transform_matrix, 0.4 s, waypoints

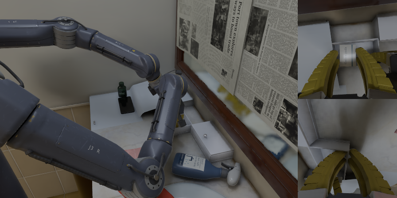R 609 -304 23, 15 15 -98, -80 60 -3, 2. L 690 -262 80, 38 -28 -88, -59 -81 0, 48. Camera -3 -722 647, 64 55 -54, 64 -77 -4
right matrix: -0.579 -0.802 0.148 0.609 -0.788 0.597 0.149 -0.304 -0.208 -0.031 -0.978 0.023; gripper: 0.002
left matrix: 0.711 -0.592 0.378 0.690 -0.522 -0.806 -0.279 -0.262 0.470 0.001 -0.883 0.080; gripper: 0.048

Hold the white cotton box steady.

right matrix: -0.580 -0.802 0.144 0.606 -0.787 0.597 0.155 -0.302 -0.210 -0.024 -0.977 0.023; gripper: 0.000
left matrix: 0.706 -0.601 0.375 0.691 -0.532 -0.799 -0.279 -0.261 0.467 -0.002 -0.884 0.080; gripper: 0.047
